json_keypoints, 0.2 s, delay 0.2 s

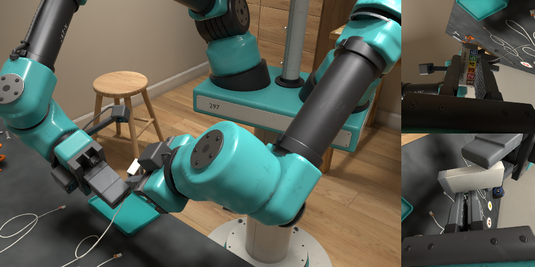R 736 -36 936, 14 93 -33, 36 27 90, 5. L 709 0 963, -22 -82 -53, 93 0 -38, 24. Camera 1086 300 1330, -75 -41 -52, -48 88 0
{"right": {"points": [718.9, -148.0, 975.8, 731.4, -39.5, 924.6, 740.2, -32.8, 946.7]}, "left": {"points": [735.3, 98.7, 1026.6, 729.8, 0.4, 954.5, 688.8, 0.4, 971.2]}}

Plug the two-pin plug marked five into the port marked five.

{"right": {"points": [711.8, -148.1, 978.5, 724.8, -38.9, 929.5, 732.1, -33.6, 947.3]}, "left": {"points": [735.4, 98.7, 1026.3, 719.1, 0.4, 958.6, 700.6, 0.3, 966.1]}}
